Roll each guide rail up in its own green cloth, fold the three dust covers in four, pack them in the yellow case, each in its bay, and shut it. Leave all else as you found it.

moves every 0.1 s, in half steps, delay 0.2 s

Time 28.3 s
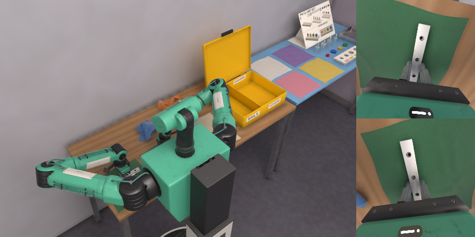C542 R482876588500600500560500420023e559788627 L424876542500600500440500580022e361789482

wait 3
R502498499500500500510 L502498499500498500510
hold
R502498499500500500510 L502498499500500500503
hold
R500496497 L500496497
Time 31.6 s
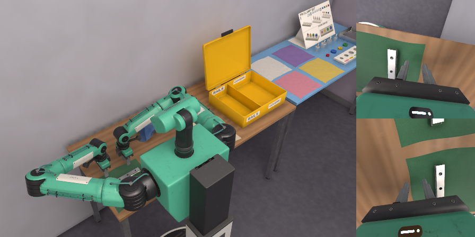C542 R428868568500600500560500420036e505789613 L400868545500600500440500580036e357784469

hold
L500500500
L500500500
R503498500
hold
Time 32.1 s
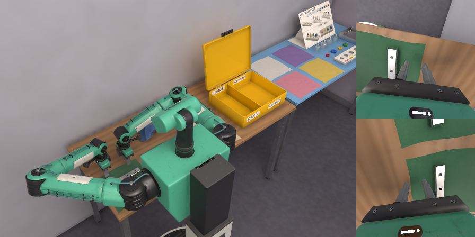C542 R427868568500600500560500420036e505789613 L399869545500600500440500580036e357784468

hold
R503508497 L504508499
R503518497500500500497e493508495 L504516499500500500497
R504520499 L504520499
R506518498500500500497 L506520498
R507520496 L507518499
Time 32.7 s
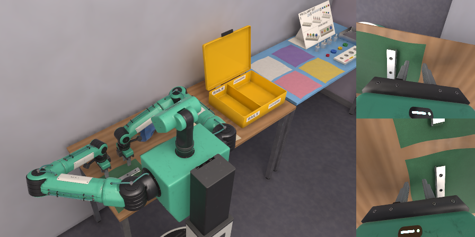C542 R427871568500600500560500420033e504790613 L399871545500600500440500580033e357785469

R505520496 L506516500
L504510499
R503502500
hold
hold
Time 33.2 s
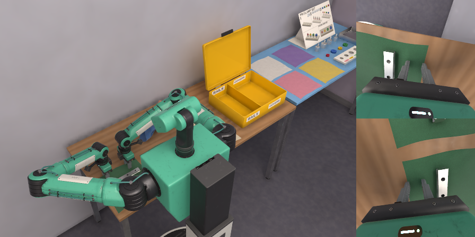C542 R428876568500600500560500420032e504792612 L400876545500600500440500580033e358788470

hold
hold
L503498500
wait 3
R502500499 L503500500
R502502499 L503502500
R503504500 L503504500
R503504500 L503504500
R503506500 L503504500
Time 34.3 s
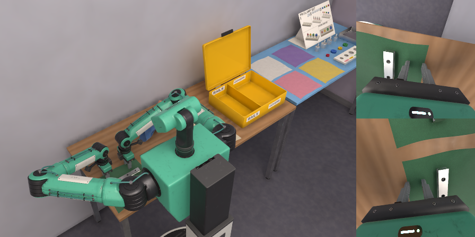C542 R428876568500600500560500420032e504793612 L400877545500600500440500580033e358788470

L502504499
hold
L500500500501500502497
L500500500501500502496
L502500499500500500500
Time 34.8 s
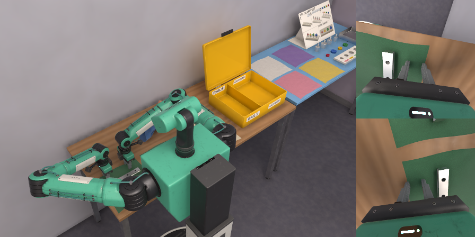C542 R428876568500600500560500420032e504793612 L400878545500600500440500580031e358788470

L503500500500500500503
hold
hold
R503506500500500500494 L502500499500500500494
R504504499 L503502497
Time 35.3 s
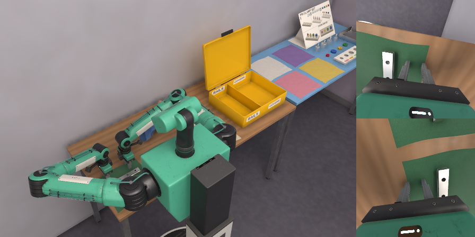C542 R428876568500600500560500420032e504793612 L400878545500600500440500580032e358788470

R506504498500500500490 L503502497500500500496
R506504495 L505502496
R506504495500500500497 L505504496500500500495
R506504495 L506504495
R507504496500500500495 L506504495500500500495
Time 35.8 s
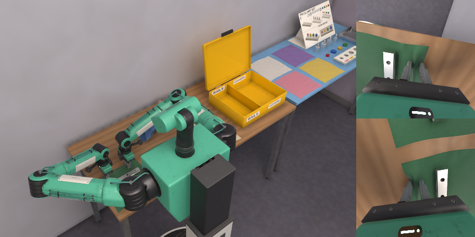C542 R428876567500600500560500420018e504793612 L401878545500600500440500580017e358789470

R506506495 L505504493
R506504495499500498496 L505504493500500500497
R508504493 L506504495
R507506496500500500497 L506504495500500500497
R507504496 L508504493
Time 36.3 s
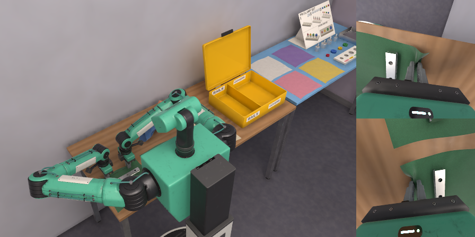C542 R429876566500600500560500420008e504793612 L401878544500600500440500580008e357789469

R509504495 L505504493500500500495
R508504493 L505504493
L505504493
R506506498
R506506498
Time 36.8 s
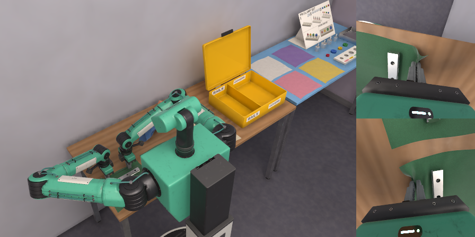C542 R430876565500600500560500420006e504793612 L402878543500600501440499580002e357789469

R506504498
hold
hold
R506496498504500502500 L503496495503500503500
R507486496507500505500 L505486490505500506500
R508478493508500506500 L505478490507500508500
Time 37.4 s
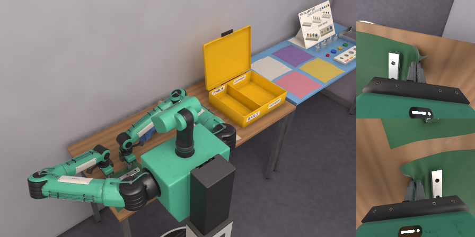C542 R430876565500600501560501420006e504793612 L402877543500600501440499580002e357789468

R508478493509500508500 L506478492508500509500
R509480492512500508500 L508480493511500509500
R509482492515500511500 L506482492515500511500
R509484492516500512500 L508484491516500512500
R511484491515500511500 L511484488513500512500
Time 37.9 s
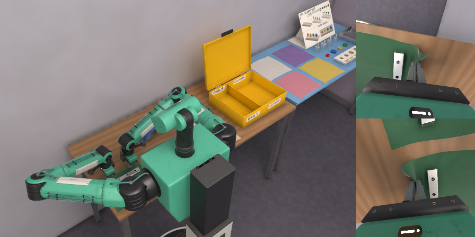C542 R431871563492599510560513421006e504788613 L404873541492599510440487579002e357787464

R509486489515500511500 L511486488513500512500
R509488489516500512500 L511490488516500512500
R511490488516500512500e484484490 L511492488516500512500
R512492487516500512500 L511492488516500512500
R512492487516500512500 L512492487516500512500
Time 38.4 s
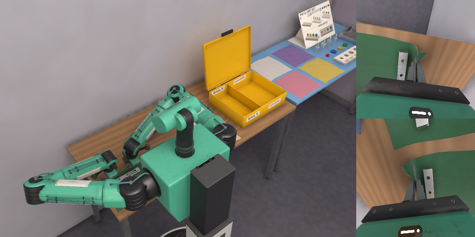C542 R433868560481595525557532424006e501784611 L406869538481595525443469576002e356788459

R514494488516500512500 L512494487518500514500e499510493
R512494487516500512500 L512496487518500514500
R512494487516500512490 L511496485515500514500
R511498488516500512500 L509496486515500514500
R511500491515500511500 L509498489515500511500
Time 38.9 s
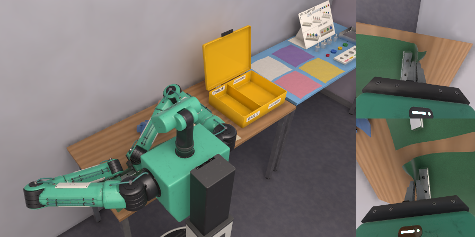C542 R436866557470587540552550431004e496783607 L408868534470587540448450569002e356792457

R511500491515500511500 L511502491515500511500
R511500491515500511500 L509502492513500512500
R511504491515500511500 L508502491513500512500
R509504492515500511500 L508504491515500511500
R509504492514502509500e476506479 L506504492514500509500
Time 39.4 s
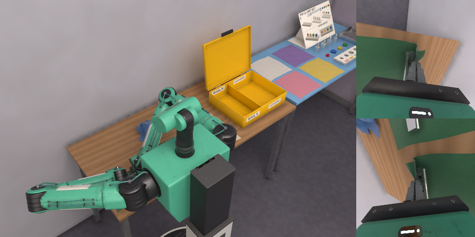C542 R438867554461576552546565439002e490785602 L410868532461577551454436562002e357799457

R509504492512502508500 L506506492511500509500e504516507
R508506493512500508500 L508506493511500509500
R506506495509500508500 L508506493511500509500
R505504496
R504500499
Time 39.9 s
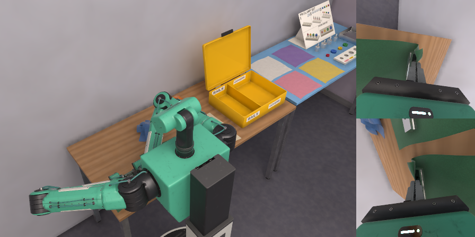C542 R440869552455566560540575447002e484788596 L412870530455566560460425553002e358805458

R503498500501500502500
R503498500
hold
hold
R501496502500500500510 L501496502501498502510
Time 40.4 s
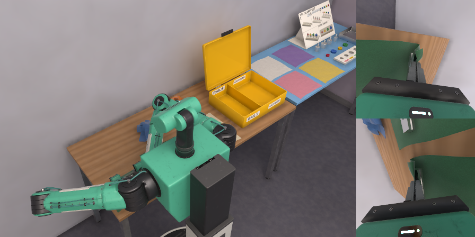C542 R440869552454564561539577449002e483788596 L412870529454565561461424552002e358805458

R500492503500500500513 L500492503501498502513
R500490503 L498492504
R500492503500500500507 L498492504500500500507
R500492503 L500492503
R500490506500500500507 L501490504500500500507
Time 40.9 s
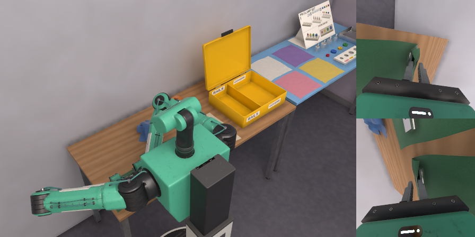C542 R439868552454565561539576448022e484787597 L411869530454564561461424551022e358805458

R500490506 L500490506
R500492503500500500507 L500492506501500502507
R500492503 L498492504
R500492503 L500492503
hold
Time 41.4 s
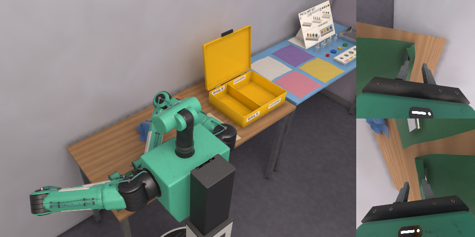C542 R439866554454565561539576448036e485785598 L410867532453564561462423551036e358803458

hold
L501498502
hold
L503498500
hold
R500496503499500498503 L501496502497500497503
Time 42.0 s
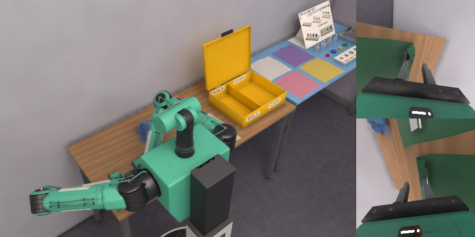C542 R438865554454565561539576448036e485785598 L410867532453564561461423551036e358803458

R495490507491500492500 L498488507489500491500
R491484511481500487500 L496480511482500486500
R489482515478500484500 L495480512478502484500
R489486515478500484503 L495484512477502483503e494448500
R489490512478500484500 L493490514477500483500e494456502
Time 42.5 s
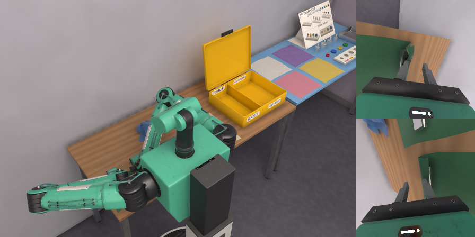C542 R436863556461575553545566440039e491781603 L409864534460575553455434560039e357796457

R489494515478500484503 L492494515478500484503e498470504
R489500518478500484500 L489500515478500484500e498474504
R487504519478500484503 L489502518478500484503e499474511
R487506519478500484500 L489504521478500484500e499480514
R489506521478500484503 L489504521480500483503e502482517
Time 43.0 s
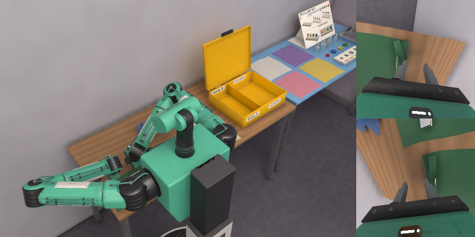C542 R432862561473590536554544428048e499779609 L406863539473590535446456572048e356787459

R489506518478500484500 L487506519480500483500
R490506516480500486503 L489506515478500484503
R494508511480500486500 L494508511478500484500
R497510508480500483500 L497508508480500486500
R498514504482500486500 L498512504482500486500
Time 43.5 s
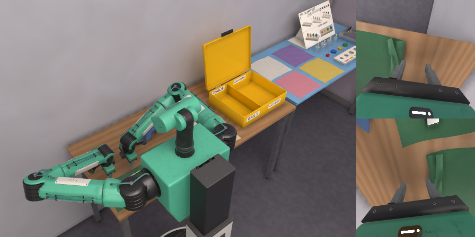C542 R429864565488598516559520422054e504783613 L402865543488598516441480578054e356783463

R501518502485500489500 L501518502485500489500
R504520499485500489500 L502520499486500491500
R505516496488500492500e499518498 L505516496486500491500
R509508492493500495500e500504500 L509508492
R512502487 L512502487
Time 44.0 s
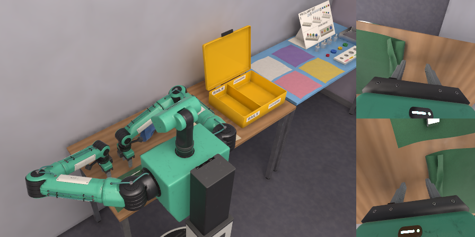C542 R429869566499600501560501420054e504788613 L402870544500600501440499580054e357785468

R517500480 L516498478
R521500476 L520498474e499498493
R521498476 L520498477e500496497
R520498477 L520498477
R520498477 L521500476
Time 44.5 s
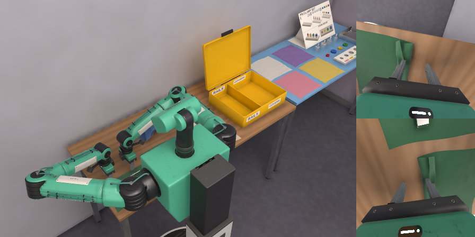C542 R433870560500600500560500420054e504788613 L406871538500600500440500580054e357785466

R520498474 L522500473
R523498472 L523498472
R523498475 L520498474
R514498485 L514498485
hold
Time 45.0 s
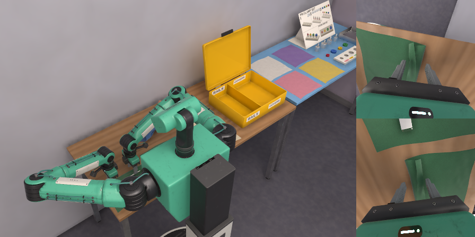C542 R438870553500600500560500420054e504789613 L411871531500600500440500580054e356786463

hold
hold
R500502500 L500502503
R500504503 L497506505
R501506502 L498508504
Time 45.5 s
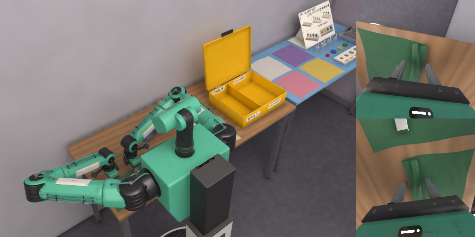C542 R438870553500600500560500420054e504789612 L411871531500600500440500580054e356786463

R501506502 L501506502
R502508499 L503508500
R502508499500500500497 L503508500500500500497
R503510500500500500497 L503508500499500498497
R503510500 L503508500
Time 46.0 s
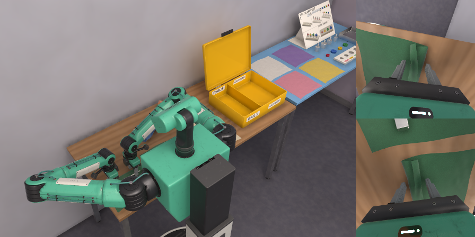C542 R438872553500600500560500420051e504790612 L411874532500600500440500580051e357787464

R503506500
L502500499
hold
hold
hold
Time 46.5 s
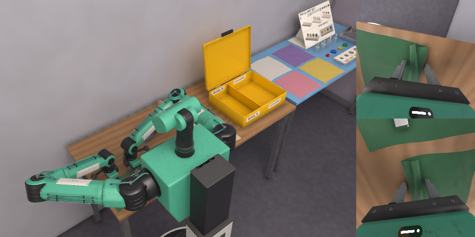C542 R438874553500600500560500420051e504791612 L411875532501600500440501580051e357788464

hold
R504498499500500503460 L503498500501500502460
R504498499500500503460 L506498500501500504460
R503498500500500500460 L506498500500500503460
R503498500500500500490
R503498500500500500490
R502498499500500500490 L502498499500500500460
